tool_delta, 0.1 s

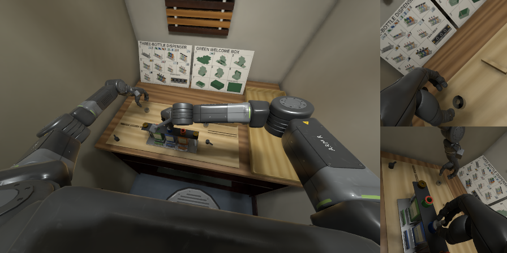R -102 512 358, -4 100 4, -56 -5 83, 6, tips 14 35 124, 25 59 126, 5 54 125, -10 43 56, -22 42 51. L -305 592 602, 0 100 0, -38 0 -92, 48, tips 15 -16 124, 24 -78 125, 6 -78 125, -10 -40 66, -21 -39 59. Base. Camera 689, 0 82 57, 100 0 0

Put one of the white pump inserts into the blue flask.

R500500500500500500517t501491500i499509499m500513500r500498504l500499501 L500500500500500500501t499500500i500499500m500500500r500500500l500500500 B500500500
